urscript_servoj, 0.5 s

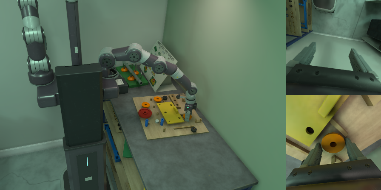R joints 110 74 27 30 -3 44 24, -139 -703 33, -7 -7 -100, 75 -67 -1, 66. L joints 4 4 14 110 0 53 -4, 385 208 367, 0 0 -100, 0 100 0, 94. Torso joints 902. Base. Camera -1200 84 1082, 75 -31 -58, -33 -94 8
servoj([1.9250, 1.2874, 0.4688, 0.5246, -0.0580, 0.7717, 0.4145]) # right
rq_move(75) # right
servoj([0.0644, 0.0626, 0.2382, 1.9173, 0.0011, 0.9245, -0.0651]) # left
rq_move(0) # left
set_torso([0.902])
set_base([0.000, 0.000, 0.0000])

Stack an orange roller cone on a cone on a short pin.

servoj([1.9261, 1.3003, 0.4551, 0.5168, -0.0527, 0.7850, 0.4093]) # right
rq_move(127) # right
set_base([0.000, 0.000, 0.0001])
